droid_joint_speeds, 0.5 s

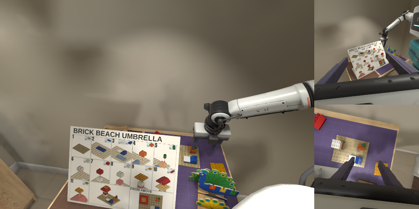R joints -7 103 -21 119 -110 56 81, 362 -488 109, 19 -18 -97, -68 -73 1, 80. L joints 4 42 34 111 123 -93 134, 378 272 377, 28 -95 -16, -96 -28 4, 128. Torso joints 389. Base. Head -37 32. Camera 142 -54 620, 68 -51 -53, -60 -80 0

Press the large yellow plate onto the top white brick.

[0.16, 0.25, -0.82, 0.00, -0.09, -0.69, -0.08, 0.37, 0.00, 0.00, -0.01, -0.01, 0.00, 0.00, 0.00, 0.00, 0.000, 0.000, 0.000, 0.000, 0.00, 0.00]
